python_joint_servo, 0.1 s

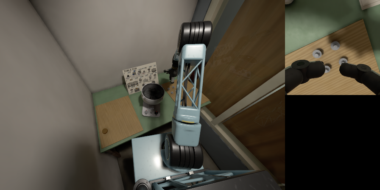R joints 14 43 -9 93 10 42 -14, 749 -252 956, 4 -1 -100, 97 -22 4, 22, tips 0 -24 158, 30 123 159, 0 21 160, -30 122 160. Torso joints 555. Base. Camera 15 190 1700, 61 -10 -78, -16 -99 0
arm.servo_j([0.236, 0.751, -0.165, 1.625, 0.168, 0.740, -0.251])
arm.gripper.move(0.022)
arm.move_thumb(0.000, -0.024, 0.158)
arm.move_index(0.030, 0.123, 0.159)
arm.move_middle(0.000, 0.021, 0.160)
arm.move_ring(-0.030, 0.122, 0.160)
torso.move(0.555)
base.move(0.000, 0.000, 0.000)

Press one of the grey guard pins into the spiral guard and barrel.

arm.servo_j([0.289, 0.843, -0.117, 1.593, 0.159, 0.660, -0.358])
arm.move_index(0.030, 0.125, 0.156)
arm.move_middle(0.000, 0.022, 0.160)
arm.move_ring(-0.030, 0.126, 0.156)
